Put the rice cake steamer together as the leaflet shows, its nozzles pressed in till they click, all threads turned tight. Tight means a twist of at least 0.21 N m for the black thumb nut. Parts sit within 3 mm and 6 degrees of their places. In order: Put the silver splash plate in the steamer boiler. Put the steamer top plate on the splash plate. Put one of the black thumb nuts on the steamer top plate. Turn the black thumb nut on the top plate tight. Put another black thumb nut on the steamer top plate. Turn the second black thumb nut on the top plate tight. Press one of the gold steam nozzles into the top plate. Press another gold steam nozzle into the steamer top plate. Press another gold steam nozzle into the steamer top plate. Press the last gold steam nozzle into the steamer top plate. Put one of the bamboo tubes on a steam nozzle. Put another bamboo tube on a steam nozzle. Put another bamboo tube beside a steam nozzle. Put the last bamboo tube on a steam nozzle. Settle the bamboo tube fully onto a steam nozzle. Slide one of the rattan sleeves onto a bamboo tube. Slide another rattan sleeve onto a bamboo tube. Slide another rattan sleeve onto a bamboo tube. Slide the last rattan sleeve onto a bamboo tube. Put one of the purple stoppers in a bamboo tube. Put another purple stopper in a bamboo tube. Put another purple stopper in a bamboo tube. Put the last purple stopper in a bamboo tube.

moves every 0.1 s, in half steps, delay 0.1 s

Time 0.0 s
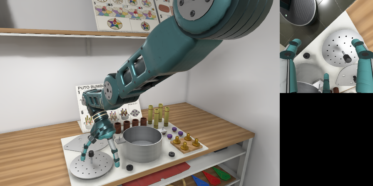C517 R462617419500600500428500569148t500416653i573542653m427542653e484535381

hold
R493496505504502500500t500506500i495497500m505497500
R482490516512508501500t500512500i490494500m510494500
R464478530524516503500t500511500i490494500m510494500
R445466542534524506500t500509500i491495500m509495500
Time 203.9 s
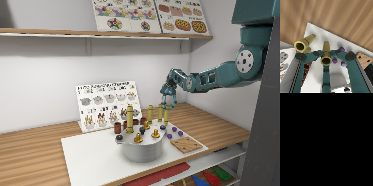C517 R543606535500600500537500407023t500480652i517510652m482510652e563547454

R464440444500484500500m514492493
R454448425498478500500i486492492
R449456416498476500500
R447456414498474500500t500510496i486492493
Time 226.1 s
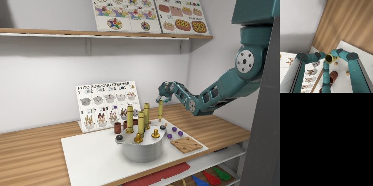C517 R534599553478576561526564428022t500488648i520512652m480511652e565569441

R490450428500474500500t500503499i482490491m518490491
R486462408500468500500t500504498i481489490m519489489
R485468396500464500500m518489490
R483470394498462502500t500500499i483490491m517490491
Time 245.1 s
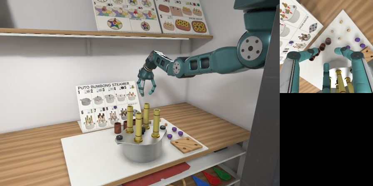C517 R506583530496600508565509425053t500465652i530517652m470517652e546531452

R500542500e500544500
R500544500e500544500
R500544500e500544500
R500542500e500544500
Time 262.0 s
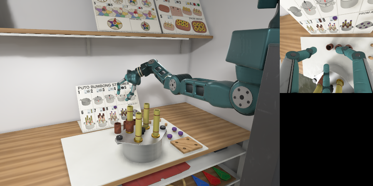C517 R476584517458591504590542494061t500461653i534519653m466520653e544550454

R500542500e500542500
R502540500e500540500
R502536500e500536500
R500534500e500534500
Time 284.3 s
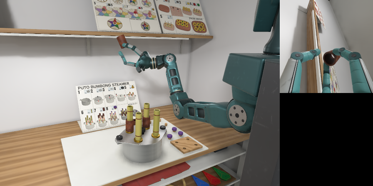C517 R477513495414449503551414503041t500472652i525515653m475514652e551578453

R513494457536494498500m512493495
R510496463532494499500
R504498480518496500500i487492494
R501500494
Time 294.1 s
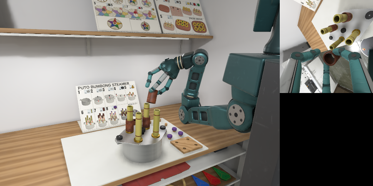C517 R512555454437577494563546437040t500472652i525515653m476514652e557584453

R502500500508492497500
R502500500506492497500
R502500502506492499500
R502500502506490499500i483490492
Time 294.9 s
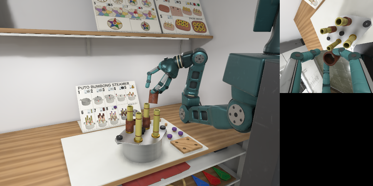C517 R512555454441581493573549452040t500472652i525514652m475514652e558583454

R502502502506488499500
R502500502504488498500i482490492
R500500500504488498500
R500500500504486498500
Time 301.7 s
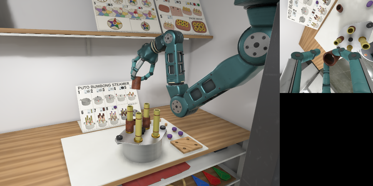C517 R494544465455587520550543425040t500472652i524514652m475515653e542564424

R531538491509538491500
R538536488509536489500i483490493
R544530485509536489500
R548524483511536489500
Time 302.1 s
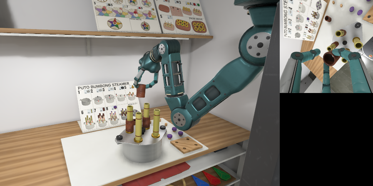C517 R500552464469588536531545416040t500472652i524514652m475515653e542571412

R555520480513534487500m519489492
R557518478513532487500
R550518481511528489500i483490493
R540520486509522493500
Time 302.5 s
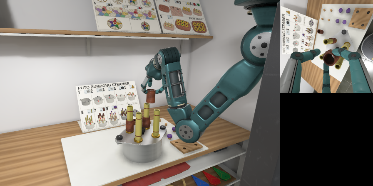C517 R513557460487585550513552415040t500472652i524514652m475515653e544577401

R523520492507512495500
R510518497
R502510498500502498500
R500504500
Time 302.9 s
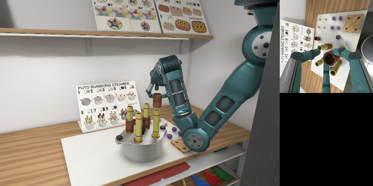C517 R519561458496583555506556417040t500472652i525514652m475514653e549581395

Rm519489491
hold
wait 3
R500502498
R500506498
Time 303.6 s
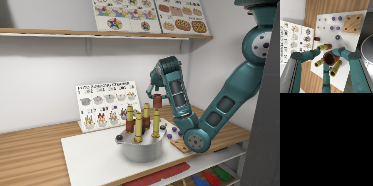C517 R519561458496583555506555417040t500472652i525514652m475514652e550581395

R500508498
R500510500
R500514500
R500516500
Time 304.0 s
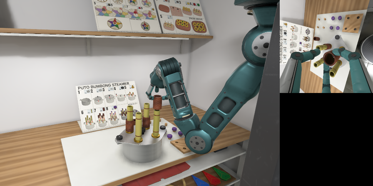C517 R519563458496583555506555417040t500472652i525514652m475514652e551581394

R500520500
R500526500
R500542500
R500560500
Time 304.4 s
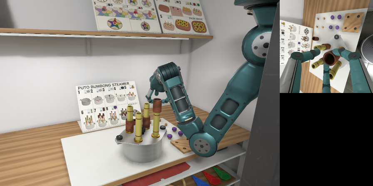C517 R519568458496583555506555417040t500472652i525514652m475514652e555583392

R500576500
R500584500
R500582500
R500574500
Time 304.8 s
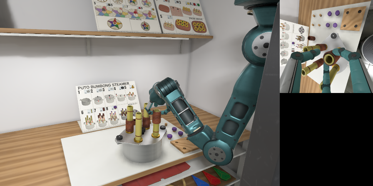C517 R518583458497583555506555417040t500472652i525514652m475514652e566587385

R500556500
R500538500
R500524500
R500514498
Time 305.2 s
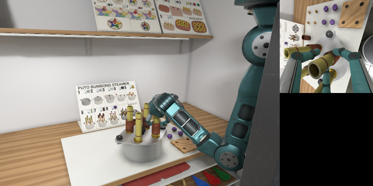C517 R518596458496583555506556417040t500472652i525514652m475514652e572588381

R500506500
R500502500
hold
hold
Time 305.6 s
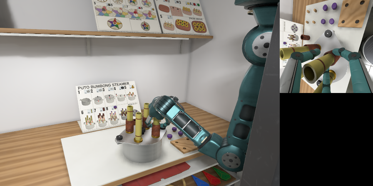C517 R518598458496583555506556417040t500472652i525514652m475514652e573588381

Rt500497500i485491493m516491492
Rt500491500i490494494m510494493
Rt500490500i494497495m507496494
Rt500492500i495497496m505497495
Ri497498497m504498497
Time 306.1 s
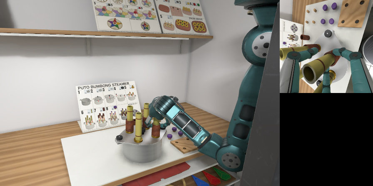C517 R519598458496583555506555417047t500463652i526515651m475514650e573588381

Ri498499498m502499498
Ri499500499m500500499
Ri501500500m499501500
R500498500i502501501m498501501
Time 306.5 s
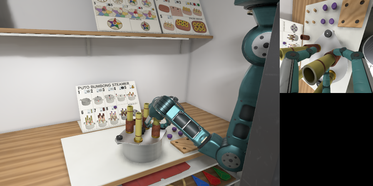C517 R518598458496583555506555417050t500461652i527515650m474515649e573588381

R500484500i503502501m497502502
R500464500i504502501m496502502
R500438500i505503502m495503502
R500416500m495503502
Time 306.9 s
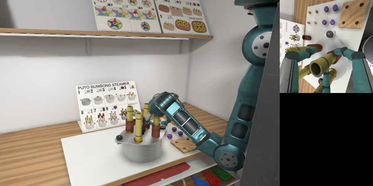C517 R519593458496583555506555417055t500461652i530517651m470517651e572588382

R498406504i503502501
R495408510498500500500t500501500i500500501m500500501
R485430529494498499500i500500501m500500501
R470458549492494497500t500502500i499499500m502499500
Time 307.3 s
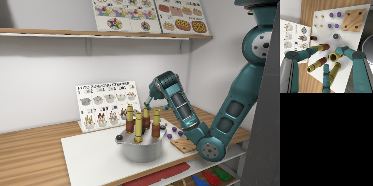C517 R517573459496584555506555417060t500461652i533519652m467519653e560585389

R458484570490492497500t500504500i496497499m505497499
R450502585488492497500t500502500i498499500m502499500
R448512591486490498500t500503499i496498499m504498499
R448518591486488498500t500506499i492496498m508496498
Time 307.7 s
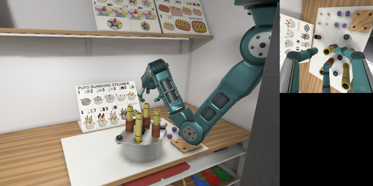C517 R508571475495588547512547413054t500464652i531518652m470517652e548578402

R450528589484488498500t500501500i499500500m499500500
R453540583482486498500i502501501m498501501
R457552580482484498500
R464562574480484496500
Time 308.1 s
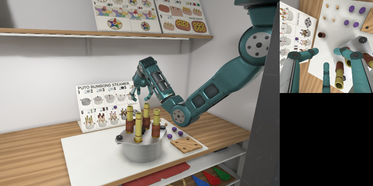C517 R498578494494594534522534409050t500466652i529517652m471517652e542568417

R473574561478484496500
R483584546480484498500
R495594530480484498500
R502598516482486498500
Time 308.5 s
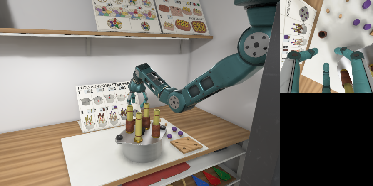C517 R493594506495598517534518408052t500466652i530517653m470517653e540559428

R505594507486488498500
R504582502492492499500
R502558500
R500534500
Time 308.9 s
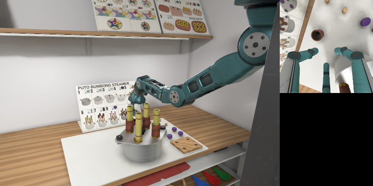C517 R493613507496600507541508409052t500466652i530517653m470517653e541555433

R500516498500500500500
hold
R500500500
hold
B501500500
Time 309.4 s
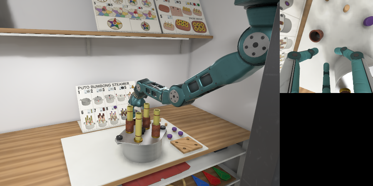C517 R493616507496600507541508409052t500466652i530517653m470517653e541555433

B510500500
B524500500
B536500499
B538500499
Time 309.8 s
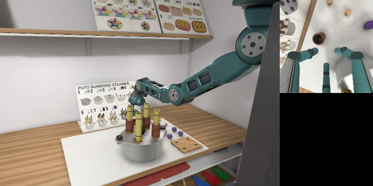C517 R493615512496600508541509409052t500466652i530517653m470517653e541555438

B528500499
B513500500
hold
hold
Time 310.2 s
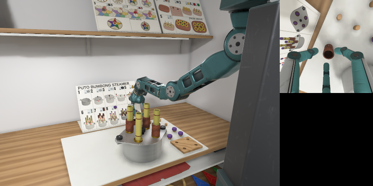C517 R493617526496600506541507409052t500466652i530517653m470517653e540555450

hold
hold
hold
hold
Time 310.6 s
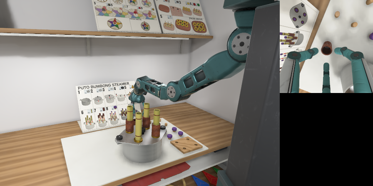C517 R493616523496600507541509409052t500466652i530517653m470517653e540555449

hold
hold
hold
R500510500
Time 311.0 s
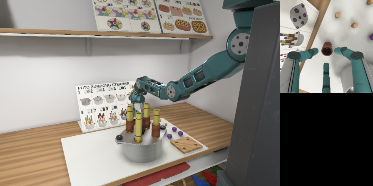C517 R493615523496600507541509409052t500466652i530517653m470517653e540555449

R500526502
R498540500
R496546496
R498540496
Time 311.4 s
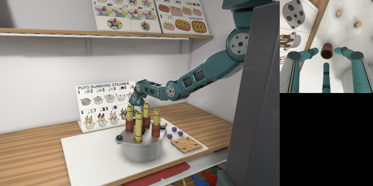C517 R493622523496600507541508409052t500466652i530517653m470517653e540554450

R500528498
R500516502
hold
hold
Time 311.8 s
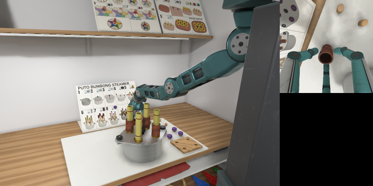C517 R493627523496600507541508409052t500466652i530517653m470517653e538551451

Rt500502500i497498500m503498500
Rt500508500i495497500m505497500
Rt500504500
Rt500504500i495497500m505497500
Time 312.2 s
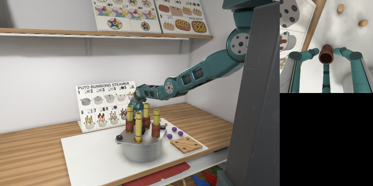C517 R493627523496600507541508409044t500470652i527516653m473515653e538551451

Ri498499500m502499500
Rt500507498i491495496m509495496
Rt500501500i498499500m502499500
Rt500503499i495497498m505497498
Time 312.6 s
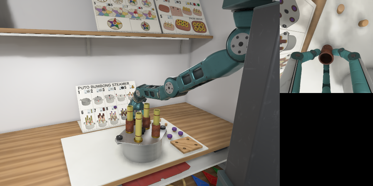C517 R493627523496600507541508409036t500473652i523513652m478513652e538551451

Rt500511496i486492494m514492494
Rt500518492i477486487m524486487
Rt500518492
Rt500516493i479488489m522487488
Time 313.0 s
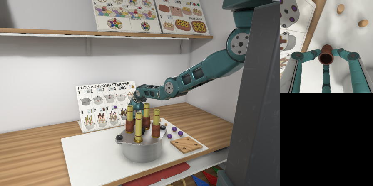C517 R493627523496600507541508409033t500474651i522513651m479512652e538551451

Rm521488489
Rt500515494i480488490m520488489
hold
R502498500i481489490m520489490
R502490500e502496496
R500476500e502478498
R500460500e502468496
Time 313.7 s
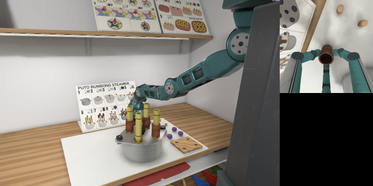C517 R493626523496600507541508409033t500474651i522513651m479512652e539551451

R500448498e505470494
R500452498e505468494
R500462498e502462498
R500466500e500460500
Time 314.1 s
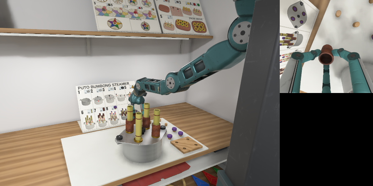C517 R493616523495600507541509409033t500474651i522513651m479512652e539544450

R500464500e500462500
R500468500e500460502
R500480500e497458506
Re498474504
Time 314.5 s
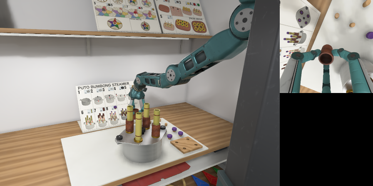C517 R493609523496600507541508409033t500474651i522513651m479512652e539536451

hold
hold
hold
hold
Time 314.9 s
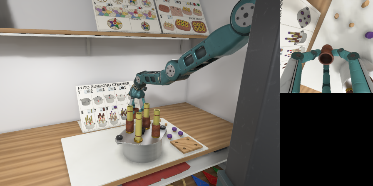C517 R493608523496600507541508409033t500474651i522513651m479512652e539532451

R501486490
R502470478500498500500
R504454460500496500500
R503438450500496500500
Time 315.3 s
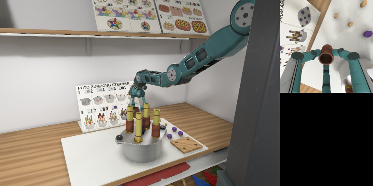C517 R493605521496600507542509410033t500474651i522513651m479512652e540538448

R505426440500496500500t500514494i482489491m519489490
R503418434498494500500
R504416430498494500500
R504416430498494500500
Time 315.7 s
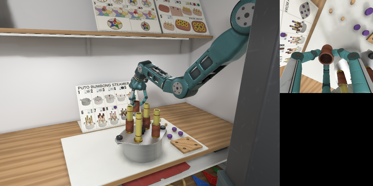C517 R494590509495600508545510411033t500474651i522513651m479512652e544548438

R506422424498494498500
R505430416498494498500
R506436410498494500500
R506440406498492500500
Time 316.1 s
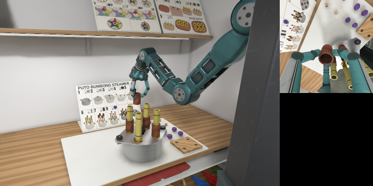C517 R495573492494599508549510413033t500474651i522513651m479512652e544553431

R506448404498492498500
R505460402496492498500
R505474398496492500500
R506490394498492500500
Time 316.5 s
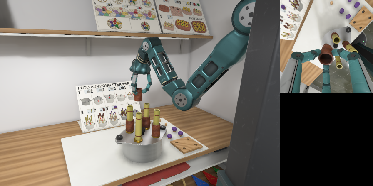C517 R496562471493600507554510416033t500474651i522513651m479512652e543555424

R505504400498492498500
R506514412498492498500
R505518438
R502516466498498500500
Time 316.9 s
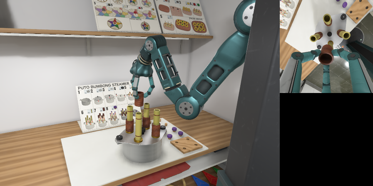C517 R498562449493600507559510420033t500474651i522513651m479512652e545560413

R500510486
hold
hold
hold
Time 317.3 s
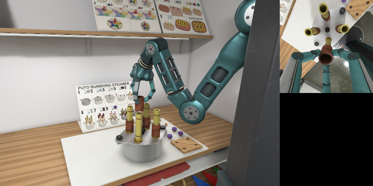C517 R498564445493600506559509420033t500474651i522513651m479512652e547561410

R500500500
hold
hold
R500504500t500515494i482488491m519488490
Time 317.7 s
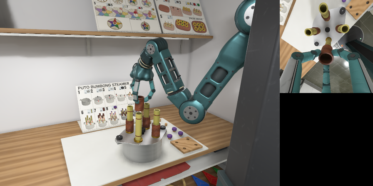C517 R498564445493600506559509420033t500474651i522513651m479512652e547561410

R498506498
R498510496
R500516498
R502518500
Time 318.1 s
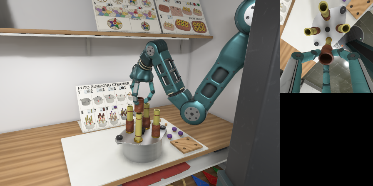C517 R497566444493600506559509420033t500474651i522513651m479512652e548562409

R502516500
R500518500
R500526500i482488491m519488490
R500542500i482488491m519488490
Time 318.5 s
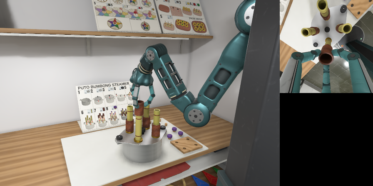C517 R498570444493600506559509420033t500474651i522513651m479512652e551563408

R500560502t500514494i482488491m519488490
R500576502i482488491m519488490
R500584500i482488491m519488490
R500582500i482488491m519488490
